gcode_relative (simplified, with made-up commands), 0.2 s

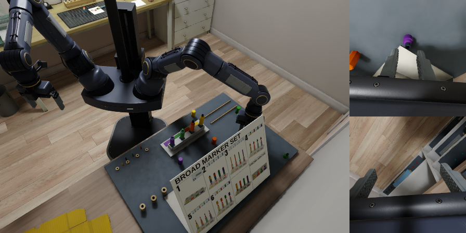R 390 -199 1078, 0 0 -100, 0 100 0, 110. L 344 653 912, 25 -6 -97, 26 96 1, 31. Base. Camera 905 366 1726, -62 -4 -78, -9 100 2

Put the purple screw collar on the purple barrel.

T2 G91 G1 X-0.2 Y0.0 Z-7.1
